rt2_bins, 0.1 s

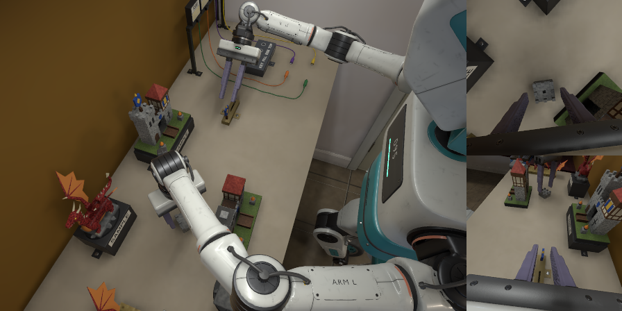R 591 -225 950, 3 72 -70, 100 -4 0, 29. L 579 174 890, 0 0 -100, -63 -78 0, 74. Base. Camera 349 447 1715, 17 -51 -84, -95 -31 0

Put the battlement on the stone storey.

0 128 128 128 128 128 128 197 128 127 125 128 128 128 107 128 128 128
